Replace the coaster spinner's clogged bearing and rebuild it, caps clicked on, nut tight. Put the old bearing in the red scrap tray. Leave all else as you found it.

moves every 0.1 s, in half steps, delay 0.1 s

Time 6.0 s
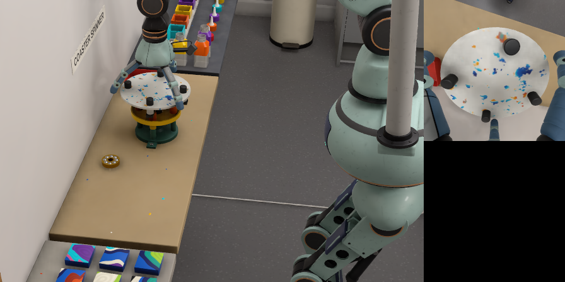C535 R470733632500600500462500407142t500399634i587550635m413550635e536613629

Rt500510507i494497504m506497504
Rt500497498i497498502m503498502
Rt500501499i490494505m510494505
Rt500506502i483490508m517490508
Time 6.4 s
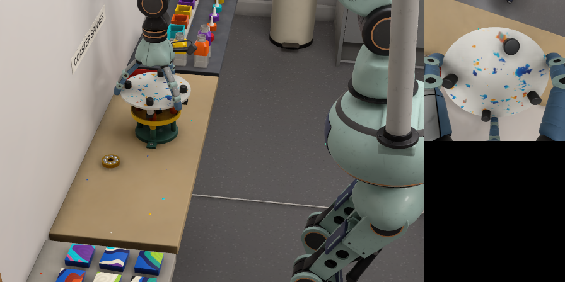C535 R470733632500600500462500407142t500405638i582547639m417547639e536612629

Rt500510505i480489509m520489509
R501492501t500510504
R501478501m519491508
R500458497
R498440489500504500500
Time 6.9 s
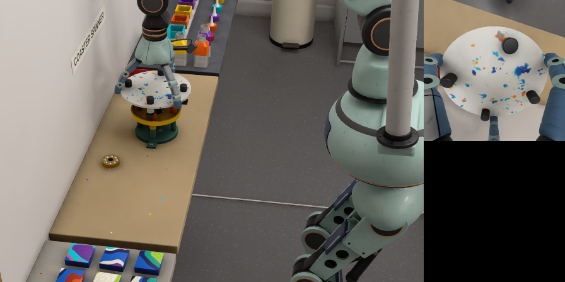C535 R470731632500600500462500407142t500406638i581546640m419546639e537612629

R496442471500512500500
R488458449500520500500
R485480430500528500500
R482498421500532500500
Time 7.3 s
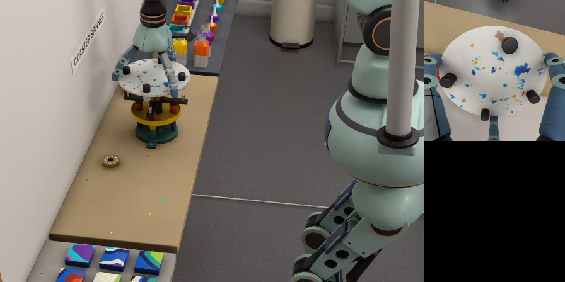C535 R469720626500600500454500411142t500406638i581545640m419545640e541608626

R482512419499532499500
R481518417499532499500
R481524417499534501500
R481528420499534501500
